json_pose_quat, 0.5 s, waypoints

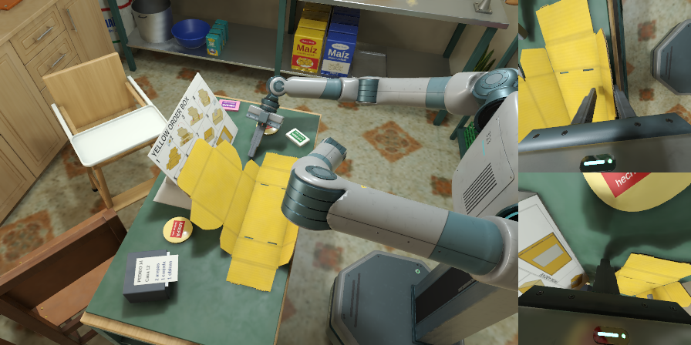R 734 -210 36, 18 68 -71, -98 12 -13, 0. L 538 -46 47, 26 0 -97, -97 0 -26, 40. Base. Camera 524 606 1004, 13 -60 -79, -97 -24 2
{"right": {"position": [0.734, -0.210, 0.036], "rotation": [0.322, -0.632, 0.675, 0.205], "gripper": 0.000}, "left": {"position": [0.538, -0.046, 0.047], "rotation": [0.093, -0.701, 0.701, -0.091], "gripper": 0.040}, "base": [0.000, 0.000, 0.000]}

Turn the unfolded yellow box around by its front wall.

{"left": {"position": [0.512, -0.033, 0.110], "rotation": [0.111, -0.799, 0.572, -0.151]}, "base": [0.000, 0.001, 0.000]}
